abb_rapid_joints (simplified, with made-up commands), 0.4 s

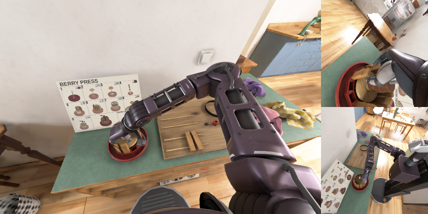R joints 97 21 -108 122 68 -37 22, 356 106 951, 9 3 -100, 2 100 3, 24, tips 13 15 104, 13 65 105, 6 37 56, -8 35 50, -18 34 45. Torso joints 663. Base. Camera 129 -16 1384, 67 -13 -74, -19 -98 0
MoveAbsJ [97.0,21.0,-107.9,122.3,68.0,-37.4,21.8], v10, fine, tool0;
g_MoveTo 23.5;
Set_thumb [13.4,15.1,104.4];
Set_index [12.8,65.4,105.2];
Set_middle [5.9,36.9,56.0];
Set_ring [-8.1,34.6,49.6];
Set_little [-17.8,34.3,45.0];
Set_torso [663.4];
Set_base [0.0,0.0,0.0];

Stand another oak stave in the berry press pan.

MoveAbsJ [100.9,35.6,-113.6,126.6,80.6,-32.8,3.2], v200, fine, tool0;
g_MoveTo 23.2;
Set_thumb [12.4,14.5,104.4];
Set_index [12.8,64.2,105.3];
Set_middle [4.9,37.1,61.9];
Set_ring [-8.1,33.4,54.3];
Set_little [-17.9,32.9,49.5];
Set_torso [664.6];
Set_base [0.0,-0.1,0.0];
